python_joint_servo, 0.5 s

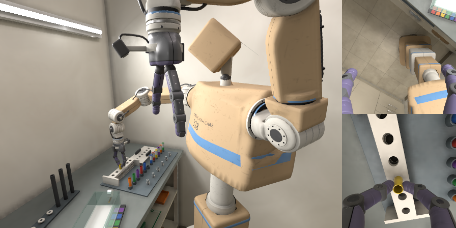R joints 88 52 -117 76 -61 5 -9, 399 -457 82, 0 0 -100, -58 81 0, 10, tips 0 -15 145, 0 12 146. L joints 167 5 -146 83 -85 78 -143, 328 243 554, 0 0 -100, 0 -100 0, 126, tips 0 75 146, 0 -74 147. Torso joints 648. Base. Camera 430 564 646, -32 -91 -25, -94 33 -1
right.servo_j([1.536, 0.904, -2.044, 1.334, -1.073, 0.086, -0.162])
right.gripper.move(0.010)
right.move_thumb(0.000, -0.015, 0.145)
right.move_index(0.000, 0.012, 0.146)
left.servo_j([2.912, 0.093, -2.555, 1.442, -1.485, 1.366, -2.493])
left.gripper.move(0.126)
left.move_thumb(0.000, 0.075, 0.146)
left.move_index(0.000, -0.074, 0.147)
torso.move(0.648)
base.move(0.000, 0.000, 0.000)

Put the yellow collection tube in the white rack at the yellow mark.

right.servo_j([1.512, 0.898, -2.045, 1.319, -1.050, 0.082, -0.167])
right.gripper.move(0.000)
right.move_thumb(0.000, 0.000, 0.139)
right.move_index(0.000, -0.010, 0.135)
